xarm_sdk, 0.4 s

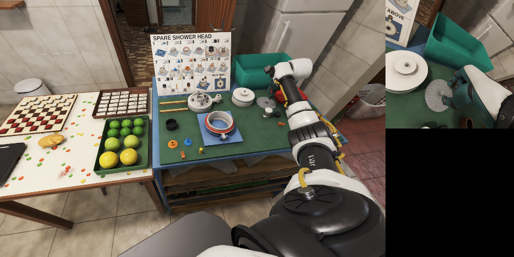R 470 -721 75, 1 2 -100, 76 -65 -1, 17, tips 15 23 125, 15 66 125, 6 43 75, -10 40 66, -21 40 60. Base. Camera 87 -45 578, 56 -33 -77, -48 -87 2
arm.set_servo_cartesian([469.9, -721.0, 74.9, -179.6, -1.0, 49.8])
arm.set_gripper_position(150)
arm.move_thumb(15.0, 22.9, 124.6)
arm.move_index(15.3, 66.3, 125.4)
arm.move_middle(6.4, 43.4, 74.5)
arm.move_ring(-9.8, 40.5, 66.3)
arm.move_little(-21.2, 39.6, 59.8)
base.move(0.0, 0.0, 0.0)

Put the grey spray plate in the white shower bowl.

arm.set_servo_cartesian([470.4, -724.6, 55.1, -180.0, -0.4, 50.1])
arm.set_gripper_position(103)
arm.move_thumb(14.4, 26.2, 124.0)
arm.move_index(14.9, 66.4, 124.9)
arm.move_middle(6.4, 43.4, 73.5)
arm.move_ring(-9.8, 40.5, 65.3)
arm.move_little(-21.3, 38.5, 59.3)
